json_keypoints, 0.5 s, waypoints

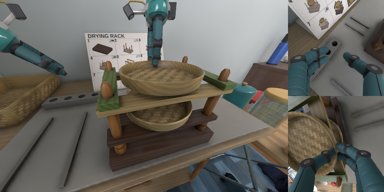R 458 -130 197, -26 8 -96, 93 -26 -27, 0, tips 0 -7 145, 12 7 146, -12 6 146. L 548 154 170, 36 -52 -77, -82 -57 0, 31, tips 0 24 145, 12 -24 146, -12 -24 147. Base. Head -16 33. Camera 194 -24 264, 81 -23 -55, -27 -96 0
{"right": {"points": [489.1, -139.3, 313.0, 449.2, -127.2, 200.0, 467.7, -132.3, 194.7], "thumb": [0.0, -7.4, 144.8], "index": [11.5, 6.6, 146.3], "middle": [-11.5, 6.4, 145.6]}, "left": {"points": [505.3, 217.2, 262.7, 527.3, 139.9, 170.0, 569.2, 168.9, 169.7], "thumb": [0.0, 24.4, 145.0], "index": [11.5, -23.7, 146.4], "middle": [-11.5, -23.7, 146.5]}, "base": [0.0, 0.0, 0.000], "head": [-0.272, 0.579]}

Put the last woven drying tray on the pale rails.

{"right": {"points": [484.3, -137.9, 309.8, 447.2, -126.7, 195.7, 465.9, -131.8, 190.9], "thumb": [0.0, 18.3, 128.8], "index": [11.5, -14.9, 135.2], "middle": [-11.5, -12.9, 135.6]}, "left": {"points": [506.3, 218.0, 263.2, 528.2, 140.7, 170.4, 570.2, 169.9, 170.1], "thumb": [0.0, 23.7, 144.9], "index": [11.5, -23.4, 146.3], "middle": [-11.5, -23.0, 146.4]}, "base": [0.2, 0.4, 0.000], "head": [-0.268, 0.576]}
